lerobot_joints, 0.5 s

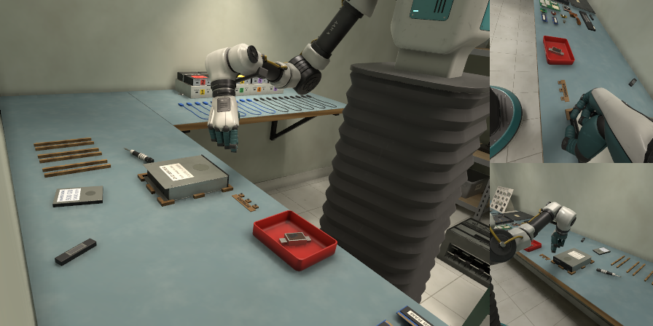R joints 3 29 106 54 -89 -29, 380 -283 893, -25 3 -97, 70 69 -16, 4, tips 17 33 107, 18 60 108, 6 43 74, -10 40 66, -22 39 59. Torso joints 456. Base. Camera 982 329 1226, -67 -63 -40, -71 69 9
{"j1.pos": 2.6, "j2.pos": 28.8, "j3.pos": 105.8, "j4.pos": 54.0, "j5.pos": -88.6, "j6.pos": -28.7, "grip.pos": 4, "thumb_x.pos": 17.1, "thumb_y.pos": 32.7, "thumb_z.pos": 106.7, "index_x.pos": 18.1, "index_y.pos": 60.2, "index_z.pos": 108.2, "middle_x.pos": 6.1, "middle_y.pos": 43.5, "middle_z.pos": 74.2, "ring_x.pos": -9.7, "ring_y.pos": 40.0, "ring_z.pos": 65.7, "little_x.pos": -21.6, "little_y.pos": 39.1, "little_z.pos": 59.2, "t1.pos": 456.4, "forward.pos": 0.0, "left.pos": 0.0, "turn_left.pos": 0.0}

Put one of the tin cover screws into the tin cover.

{"j1.pos": 7.2, "j2.pos": 15.2, "j3.pos": 98.7, "j4.pos": 50.1, "j5.pos": -85.8, "j6.pos": -59.1, "grip.pos": 1, "thumb_x.pos": 18.1, "thumb_y.pos": 34.4, "thumb_z.pos": 105.3, "index_x.pos": 18.7, "index_y.pos": 55.8, "index_z.pos": 106.6, "middle_x.pos": 6.2, "middle_y.pos": 43.5, "middle_z.pos": 73.0, "ring_x.pos": -9.6, "ring_y.pos": 39.9, "ring_z.pos": 64.3, "little_x.pos": -21.0, "little_y.pos": 39.1, "little_z.pos": 58.5, "t1.pos": 456.4, "forward.pos": 0.0, "left.pos": -0.2, "turn_left.pos": 0.0}
